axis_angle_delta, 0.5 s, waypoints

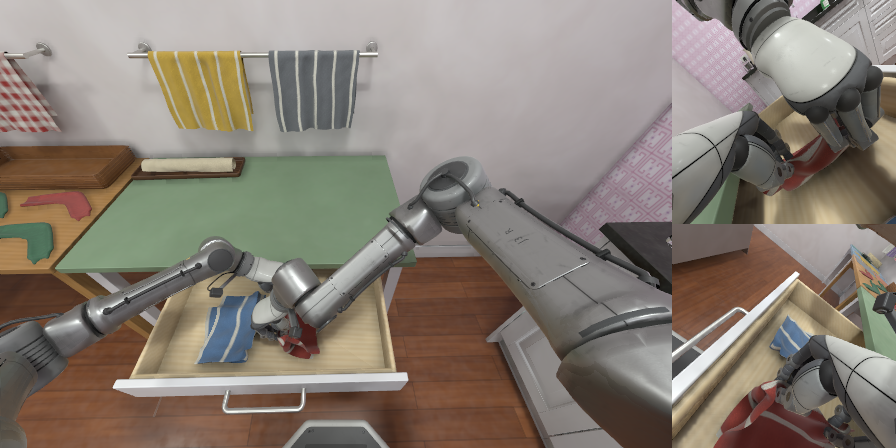R 389 146 760, -1 -21 -98, 0 98 -21, 0, tips 18 45 133, 26 61 135, 6 60 135, -11 55 132. L 497 146 759, 0 -20 -98, 1 98 -20, 0, tips 18 -47 132, 25 -62 135, 6 -63 135, -12 -58 132. Base. Head 0 46. Camera 136 2 1428, 69 0 -72, 0 -100 0

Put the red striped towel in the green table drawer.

right position: 0.0 4.7 -3.5; rotation: -0.88 -0.47 -0.05 1.1; thumb: 0.1 1.6 -0.6; index: -0.3 -1.0 -0.5; middle: 0.0 -0.5 -0.2; ring: 0.0 0.0 0.0
left position: 0.0 4.8 -3.5; rotation: -1.00 -0.03 -0.01 0.9; thumb: 0.1 -1.4 -0.5; index: -0.2 1.1 -0.4; middle: 0.0 0.5 -0.2; ring: 0.0 0.0 0.0
base: 0.0 0.0 0.0
